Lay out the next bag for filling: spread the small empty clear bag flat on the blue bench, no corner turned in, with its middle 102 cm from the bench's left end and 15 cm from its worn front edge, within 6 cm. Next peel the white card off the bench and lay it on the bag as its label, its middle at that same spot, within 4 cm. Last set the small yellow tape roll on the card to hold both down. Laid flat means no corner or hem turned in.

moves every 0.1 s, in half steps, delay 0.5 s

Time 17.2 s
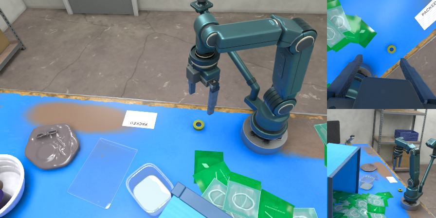C551 R518631361500600500449500586080

hold
R506500496500498498500
R517502491498492494500
R534502477495484486500
R556504466495476480500
R571504455494470474500
R583506450494466470500
R586506448494464466500
R588506445496464466500
R588506445497466466500
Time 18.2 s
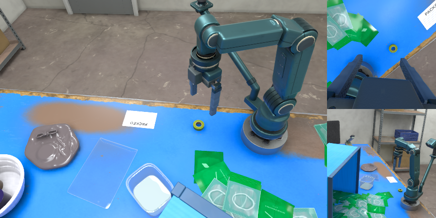C551 R519631360501600499448501585080

R588506445499466466500
R588506445501468466500
R588506445501468466500
R588506447504468468500
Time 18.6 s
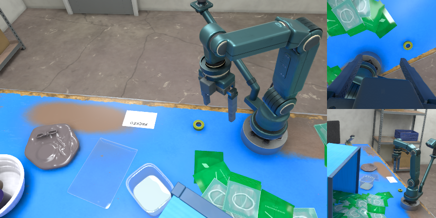C551 R532632352517598498434513574080

R586506448506470467500
R575504456506474471500
R560504466506480477500
R538502477
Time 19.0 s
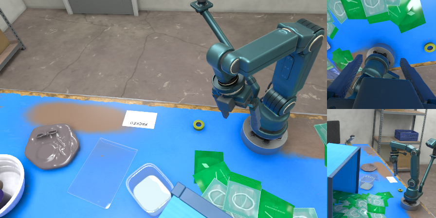C551 R546633343535594502425527560080

hold
hold
R502500498500500498500
hold
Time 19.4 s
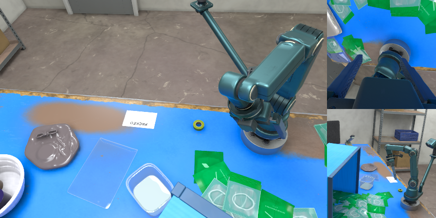C551 R559634335550586512421539548080

hold
R492508507498504502478
R483516515498512506500
R470530530497522510500
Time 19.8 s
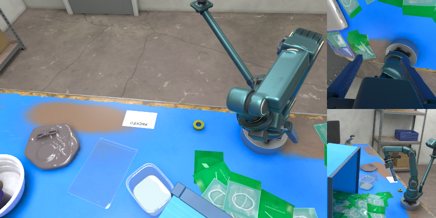C551 R564634332554583517421542545080

R457542543495530516500
R450552552495536520500
R444558558498540522500
R442558558500542522500
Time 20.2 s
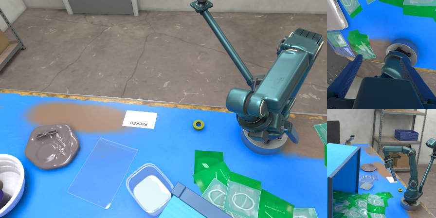C551 R564634332554583516421543545076

R442558560500544522500
R442558560502544524500
R442560560504544524500
R442560560506544524500
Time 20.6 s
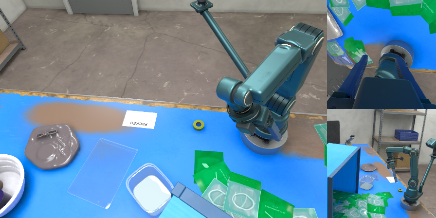C551 R559639337551586508425539553058

R442560560508544523500
R442558560510544521500
R442558558510544521500
R442558558512544521500
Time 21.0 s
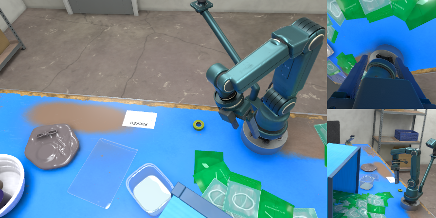C551 R549649347540592495437531571058

R442558558512546521500
R442558560514546521500
R442558560515546519500
R444558558517546517500
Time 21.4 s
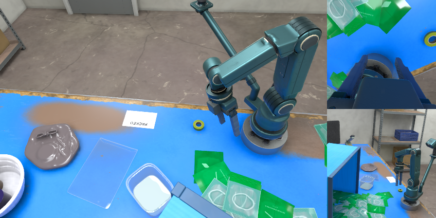C551 R540659357526596490453522585058

R446556556517544517500
R455546547513538513500
R466534535511528511500
R480520522
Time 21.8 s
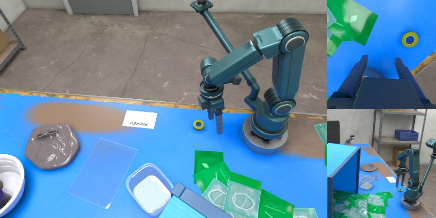C551 R531668366513599490474513596058

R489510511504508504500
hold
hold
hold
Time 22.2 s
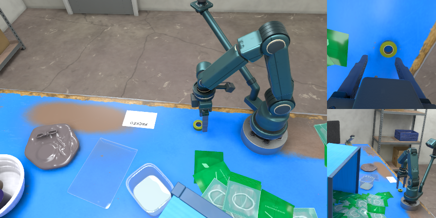C551 R522677375503600497497503600058

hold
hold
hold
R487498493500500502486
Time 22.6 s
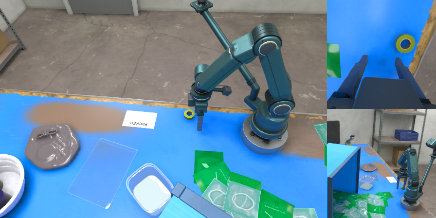C551 R520680378500600500504500600058

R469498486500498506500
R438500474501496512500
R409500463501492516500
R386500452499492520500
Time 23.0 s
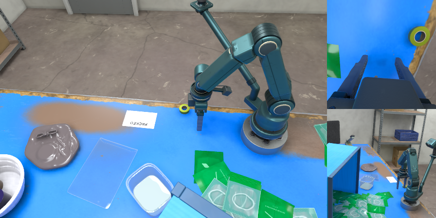C551 R520680378500600500504500600058

R372498445500490524500
R365498444498490526500
R363498442498488526500
R361500442498490526500
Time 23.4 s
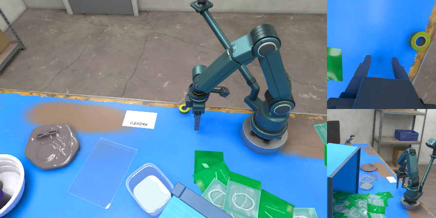C551 R516680376497600500504500600044

R363500442498490526500
R365500444498490526500
R370502445498490526500
R376504449498490524500
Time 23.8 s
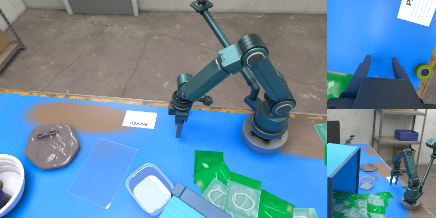C551 R497680368486599500499500600044

R384506452498490524500
R392508456498492522500
R401508459497492520500
R419506466497494516500
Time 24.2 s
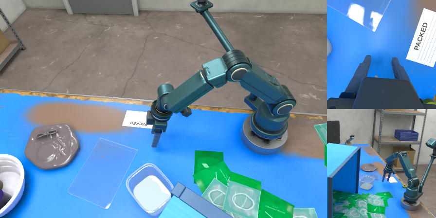C551 R476680359473596498493500600044

R440504476497494512500
R465502487
hold
R494500498500500502500
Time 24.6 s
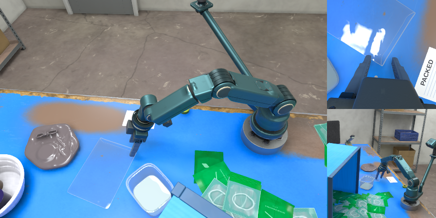C551 R457680351462592496488500599044

hold
hold
hold
R498512500
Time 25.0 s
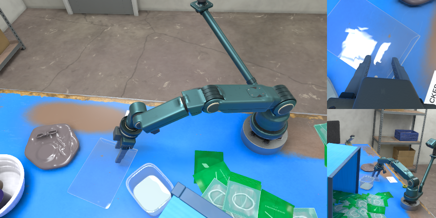C551 R446681347456589493485500599044

R496524498
R496528498
R498524498500502500500
R504514500500506498500
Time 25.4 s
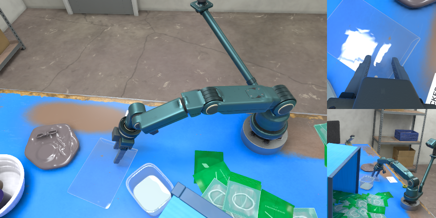C551 R445681346455589493485500599044

R512508501502512494500
R526504502501522488500
R538506503501532482500
R548506502500540478500
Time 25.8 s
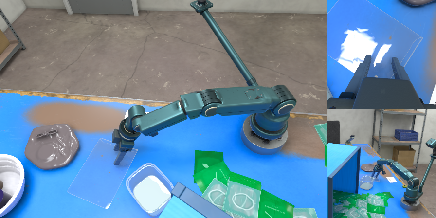C551 R445684346455589493485500599044

R552506502498544476500
R556506500498546476500
R558506498496548476500
R560506498496550478500
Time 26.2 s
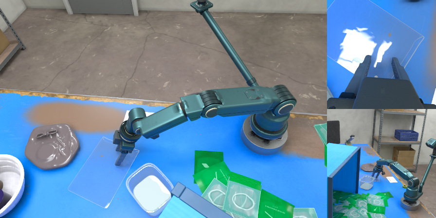C551 R447685346457590497492500600044

R560506500495550480500
R564506499493550480500
R568506501493550482500
R579506504491550485500
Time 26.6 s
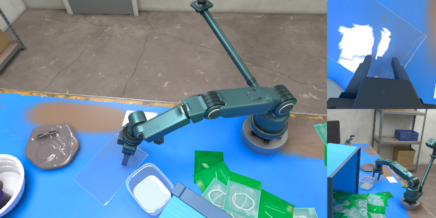C551 R454686347468595505515500599044

R585506508491546487500
R596506517491538487500
R602506525493528488500
R607506534495516490500
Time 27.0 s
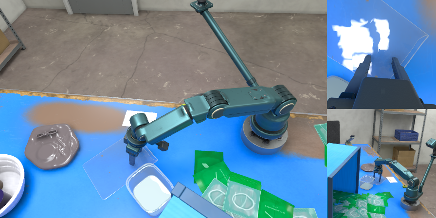C551 R464686346480598509541500591044

R605504540495506492500
R604504544498498494500
R604504546498492496500
R602504549498490498500
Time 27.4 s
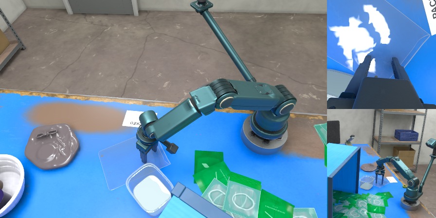C551 R474686347488599508560501580044

R602504551498488498500
R600504549500490498500
R594504545500490498500
R577504536
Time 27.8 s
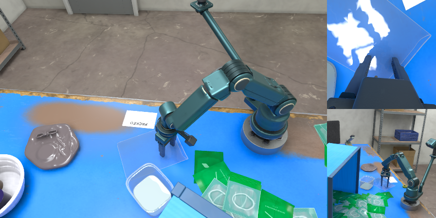C551 R492686354492599506564500577044

R558504526500494498500
R537504515
hold
hold
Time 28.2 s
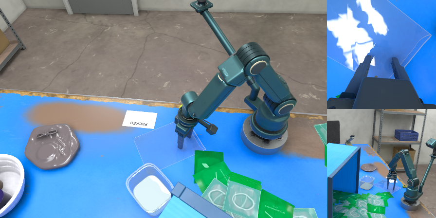C551 R507686361492600505559501581044

hold
hold
R500496500
R496488502500500500536
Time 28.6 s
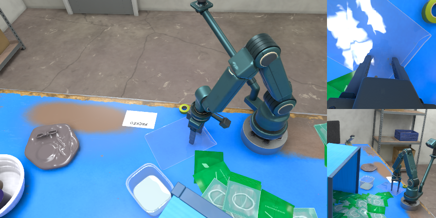C551 R516686365492600505557500582044

R481476509500494500500
R459468517502490502500
R428472529502482504500
R401478541505476508500
R381488549505470510500
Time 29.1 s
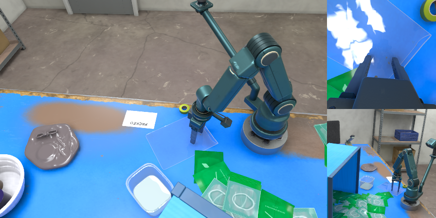C551 R517686366493600505557500582046

R372492554505466510500
R368494556505466512500
R368496556505466512500
R372496556505466512500
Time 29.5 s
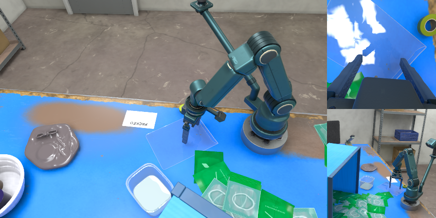C551 R510682369491600505551500586080

R376498553505468512500
R387504546503474510500
R401512541503480508500
R426516530500486506500
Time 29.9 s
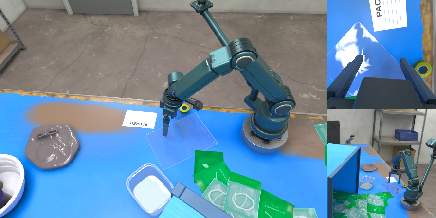C551 R490680377486599505535500593080

R451516520
R473512510
hold
hold
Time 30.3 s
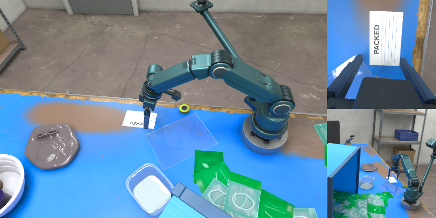C551 R471680385480598504520500598080

hold
hold
hold
R498504500
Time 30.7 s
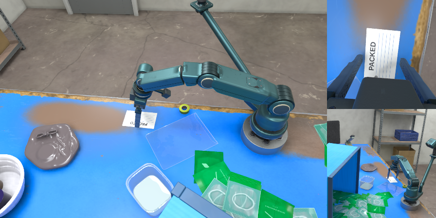C551 R463683388478598503515500599080

R498510498
R498514498
R498516498
R498516500
R500516500
R500512500
hold
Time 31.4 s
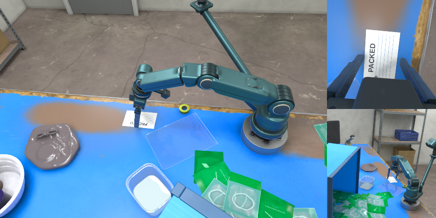C551 R462683388478597503515500599080

hold
R500504500
R500504500500500500494
hold
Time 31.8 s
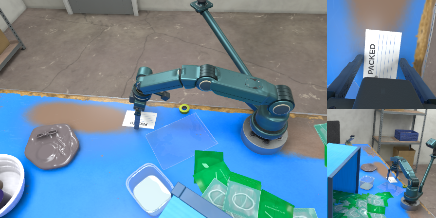C551 R462686388478597503515500599080

hold
hold
hold
hold
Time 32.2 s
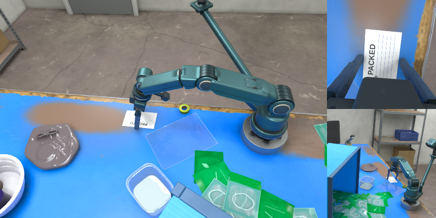C551 R462686388478597503515500599080

R502504500500500498493
hold
R500504500500500500490
R500504500500500500500
